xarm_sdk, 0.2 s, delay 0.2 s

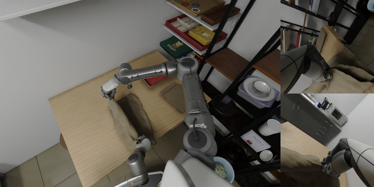R 663 -271 257, 11 8 -99, 42 90 12, 0, tips 16 37 135, 27 49 134, 7 55 136, -11 51 132. L 335 -192 141, 55 -15 -82, 25 97 -1, 0, tips 17 -39 135, 19 -55 135, 8 -52 136, -12 -51 132. Base. Camera 184 27 1087, 34 -45 -83, -79 -62 2
right.set_servo_cartesian([663.2, -270.9, 257.4, 173.3, 3.9, 154.4])
right.set_gripper_position(0)
right.move_thumb(16.2, 36.9, 135.5)
right.move_index(27.4, 49.4, 134.0)
right.move_middle(7.0, 54.6, 135.7)
right.move_ring(-11.1, 51.1, 131.8)
left.set_servo_cartesian([335.4, -192.4, 140.8, -179.2, 34.6, 166.2])
left.set_gripper_position(0)
left.move_thumb(16.6, -39.1, 135.4)
left.move_index(18.7, -54.5, 135.4)
left.move_middle(8.1, -52.0, 135.8)
left.move_ring(-11.5, -51.4, 131.7)
base.move(0.0, 0.0, 0.0)

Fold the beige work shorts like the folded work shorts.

right.set_servo_cartesian([671.2, -240.2, 248.3, 173.2, 4.1, 154.5])
right.move_thumb(20.1, 67.4, 123.1)
right.move_index(20.3, 37.5, 127.8)
right.move_middle(6.0, 46.8, 131.6)
right.move_ring(-11.1, 50.9, 131.7)
left.set_servo_cartesian([335.1, -192.4, 140.9, -179.2, 34.6, 166.1])
left.move_thumb(20.7, -70.5, 122.5)
left.move_index(21.2, -37.7, 128.6)
left.move_middle(6.0, -43.1, 131.1)
left.move_ring(-11.5, -51.8, 131.3)
